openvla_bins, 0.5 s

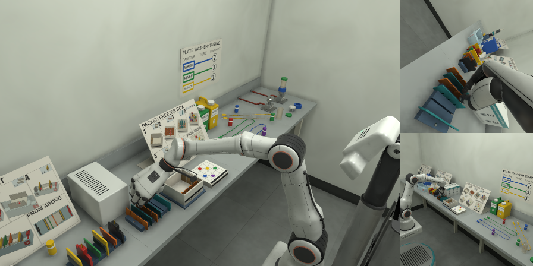R -235 290 1217, -37 63 68, -62 38 -69, 0, tips 21 53 176, 23 80 178, 9 62 106, -14 57 94, -31 56 84. Base. Camera 945, 4 -86 -50

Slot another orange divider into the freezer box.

127 139 134 127 128 128 0 128 128 128 128 128 128 128 128 128 128 128 128 128 128 128 128 128 128
